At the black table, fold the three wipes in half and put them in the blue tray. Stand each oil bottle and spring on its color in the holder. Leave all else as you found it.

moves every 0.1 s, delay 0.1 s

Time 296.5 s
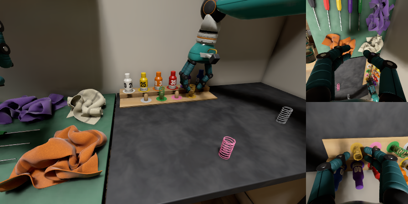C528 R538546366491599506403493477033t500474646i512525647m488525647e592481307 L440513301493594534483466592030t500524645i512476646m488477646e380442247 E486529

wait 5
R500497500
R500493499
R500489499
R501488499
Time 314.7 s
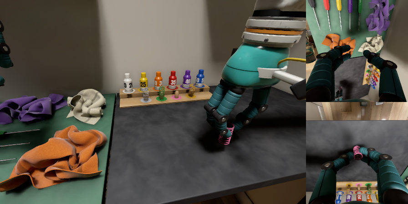C528 R537540304498600506403499476013t500485645i512513646m488515646e613477294 L440513301493594534483466592030t500524645i512476646m488477646e380442247 E486529

R492493533
R491497535500500501500
R491499536500500501500
R491500537e486500510
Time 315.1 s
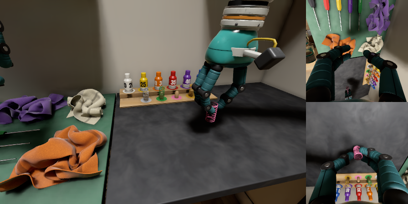C528 R534537317496600505403498476013t500485645i512513646m488515646e609476297 L440513301493594534483466592030t500524645i512476646m488477646e380442247 E486529

R491500539500500501500i500495498m500495498
R491500540500500501500
R492501539
R492501538500500501500t500506498i500495498
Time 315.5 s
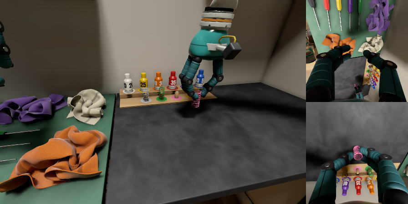C528 R530537334495600504403496476012t500484645i512513646m488515646e602477302 L440513301493594534483466592030t500524645i512476646m488477646e380442247 E486529

R492501535t500507498i500494498m500495498
R493500533
R494500529
R495501525500500501500
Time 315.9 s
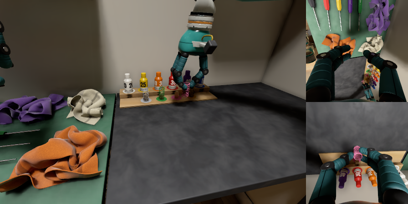C528 R526537350494600503403495476012t500484645i512513646m488515646e593479307 L440513301493594534483466592030t500524645i512476646m488477646e380442247 E486529

R496502522
R496502518
R497503514
R498503512
